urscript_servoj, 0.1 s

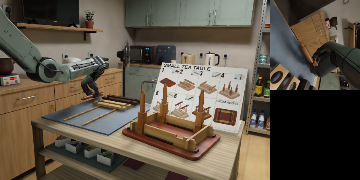R joints 9 38 57 41 -70 -110, 820 14 49, 54 -6 -84, 10 99 0, 21, tips 20 36 148, 31 77 150, 8 76 150, -13 49 73. Torso joints 655. Base. Camera -320 -729 381, 90 37 -22, 38 -92 2
servoj([0.1549, 0.6719, 0.9989, 0.7226, -1.2271, -1.9134])
rq_move(208)
set_thumb([0.020, 0.036, 0.148])
set_index([0.031, 0.077, 0.150])
set_middle([0.008, 0.076, 0.150])
set_ring([-0.013, 0.049, 0.073])
set_torso([0.655])
set_base([0.000, 0.000, 0.0000])

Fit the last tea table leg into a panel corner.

servoj([0.1542, 0.6755, 1.0444, 0.7114, -1.2650, -1.8784])
rq_move(240)
set_thumb([0.020, 0.049, 0.145])
set_index([0.030, 0.071, 0.148])
set_middle([0.008, 0.068, 0.147])
set_ring([-0.013, 0.050, 0.070])
set_base([0.000, 0.000, 0.0001])
